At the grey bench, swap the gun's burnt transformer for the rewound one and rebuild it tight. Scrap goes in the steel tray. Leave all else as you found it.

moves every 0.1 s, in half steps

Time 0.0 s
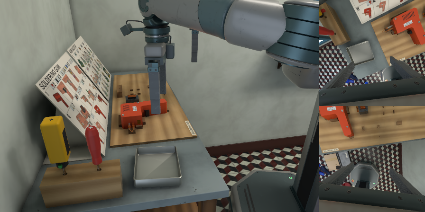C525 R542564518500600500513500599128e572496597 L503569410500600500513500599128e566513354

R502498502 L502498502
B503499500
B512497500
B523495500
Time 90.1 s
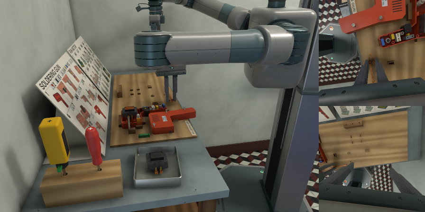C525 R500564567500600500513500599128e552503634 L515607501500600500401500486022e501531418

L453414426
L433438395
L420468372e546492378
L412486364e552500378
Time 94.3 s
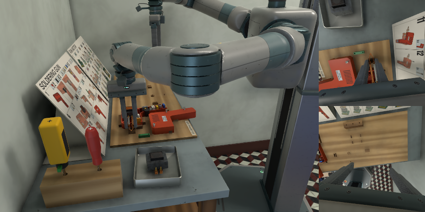C525 R500564567500600500513500599128e552503634 L476607441501600500401501486022e524533371

L502502500
L502504500
L502506500
L502506500
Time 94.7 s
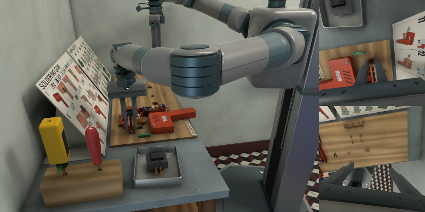C525 R500564567500600500513500599128e552503634 L476608441501600500401501486022e524533371

L502504500
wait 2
L504502500
L504500500
L502498500
L502498500500500500514
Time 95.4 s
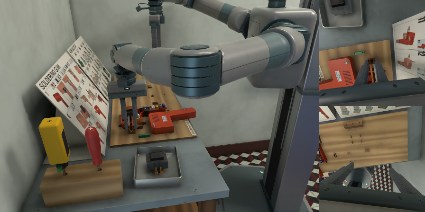C525 R500564567500600500513500599128e552503634 L476608441501600500401501486022e524534371

hold
hold
hold
L504496500
L504482500
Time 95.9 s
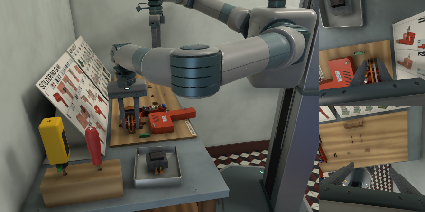C525 R500564567500600500513500599128e552503634 L476607441501600500401501486036e524534371

L504468500500504500500
L506456498500534500500e502480498
L510454494500568500500e504480496
L521462489500592500500e513480487
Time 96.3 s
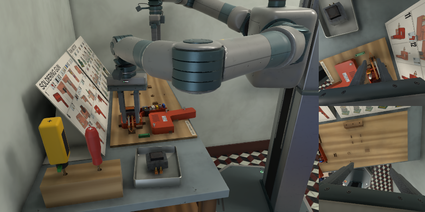C525 R500564567500600500513500599128e552503634 L477601440500600500401500511036e524530370

L531472483500598500500
L539484476500600500500
L543494474500602500485
L541506474500602500500
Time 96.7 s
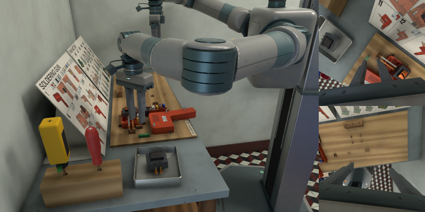C525 R500564567500600500513500599128e552503634 L483598436500600500426500567036e529529365

L537516478500600500500
L527530483500600500500e517516483
L518536491500596500500e511514488
L510528496500566500500
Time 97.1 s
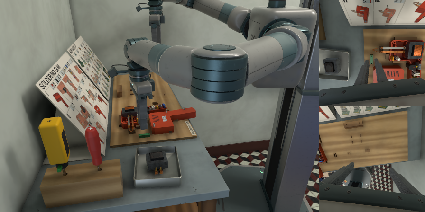C525 R500564567500600500513500599128e552503634 L488603433500600500477500597021e533532361

L506514498500534500500
hold
hold
L502496502
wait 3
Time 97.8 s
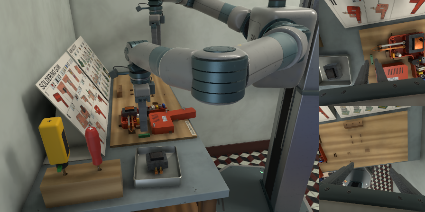C525 R500564567500600500513500599128e552503634 L488605433500600500485500599021e533533361

L502516500
L500532500
L502540500
L502534500
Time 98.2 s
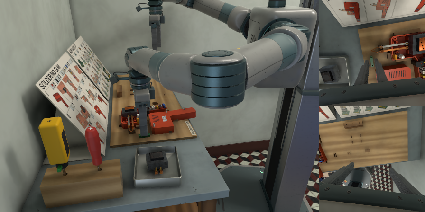C525 R500564567500600500513500599128e552503634 L488610433500600500485500599021e533535361

L502522500
L502512500
hold
L502502500
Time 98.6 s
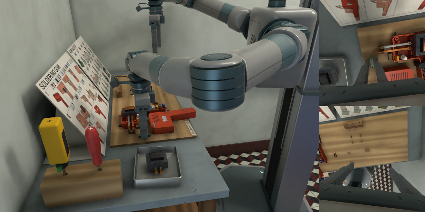C525 R500564567500600500513500599128e552503634 L488612433500600500485500599021e533536361

hold
L502498500500498500479
hold
hold
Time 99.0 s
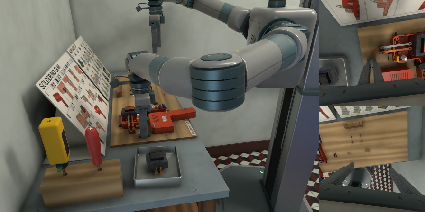C525 R500564567500600500513500599128e552503634 L488613433500600500485500599009e533536361

hold
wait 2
L502486502
L500470504
L493440514
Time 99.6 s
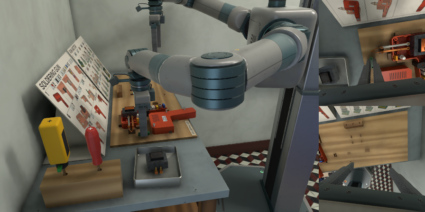C525 R500564567500600500513500599128e552503634 L487610433500600500484500599009e533536361

L485418529
L461424560e447462556
L444450588
L438482597498498500500
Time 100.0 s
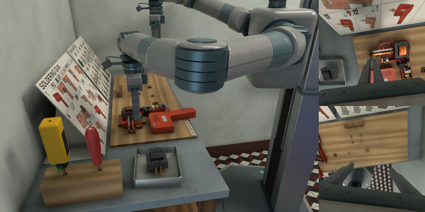C525 R500564567500600500513500599128e552504634 L480598444501600500484500599009e525530369

L444502588500498500500
L465518557
L485524525
L498518506
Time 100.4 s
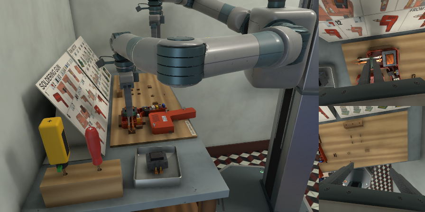C525 R500564567500600500513500599128e552503634 L474601454501600500484500599009e517531380

L502510498
hold
L502500500
hold
